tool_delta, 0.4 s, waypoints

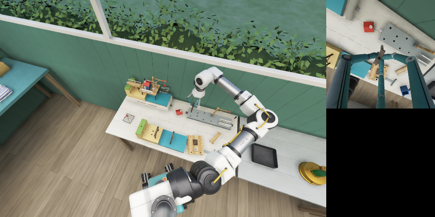R 232 846 526, 1 100 0, 95 -1 -32, 8, tips 0 -14 199, 6 6 197, -5 6 197. Base. Camera 1103, 0 86 51, 100 1 0

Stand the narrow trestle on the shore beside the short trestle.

R414407498500499500492t500510497i495492497m504492497 B500500500
